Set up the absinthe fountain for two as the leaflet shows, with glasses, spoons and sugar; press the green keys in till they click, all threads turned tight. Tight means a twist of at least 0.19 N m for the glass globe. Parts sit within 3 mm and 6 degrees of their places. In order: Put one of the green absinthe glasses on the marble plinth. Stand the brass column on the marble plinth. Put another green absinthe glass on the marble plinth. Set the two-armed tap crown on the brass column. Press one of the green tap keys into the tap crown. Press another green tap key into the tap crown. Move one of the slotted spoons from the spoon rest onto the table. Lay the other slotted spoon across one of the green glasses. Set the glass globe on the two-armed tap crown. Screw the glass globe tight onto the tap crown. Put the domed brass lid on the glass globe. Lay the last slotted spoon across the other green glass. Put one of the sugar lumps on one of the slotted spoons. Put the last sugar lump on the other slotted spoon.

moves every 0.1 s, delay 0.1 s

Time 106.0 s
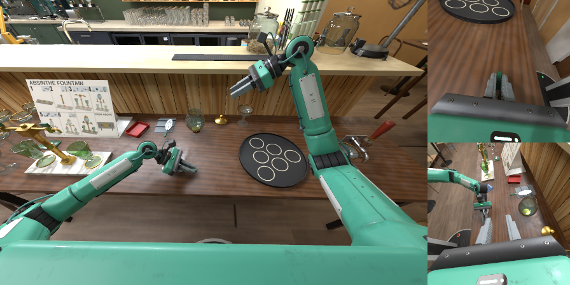C549 R519567366419559501503501600030e599604313 L480645333581558491489500401012e370620272

hold
L500501500
hold
L500500499
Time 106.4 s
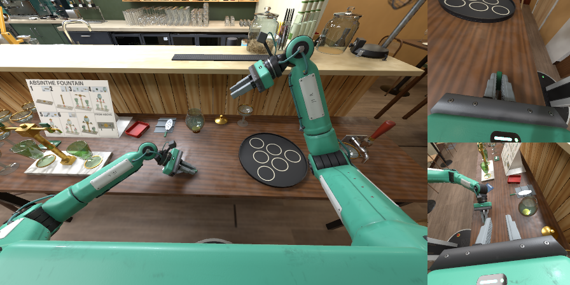C549 R519567366419559501503501600030e599604313 L480646333581558491489500401012e370620272

L501500499
L501501499
hold
L500499499
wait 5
R511509496500502497540 L500499499500500500525
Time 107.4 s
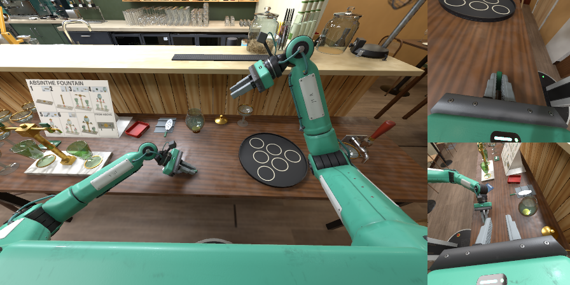C549 R519567366419559501503501600030e599604313 L480646333581558491489500401012e370620272

R523519493500505495540 L499498499
R533527490500507493540 L495491500
R539533489499508491540 L488483501
R541535488499508490524e531512473 L482477503500499500500
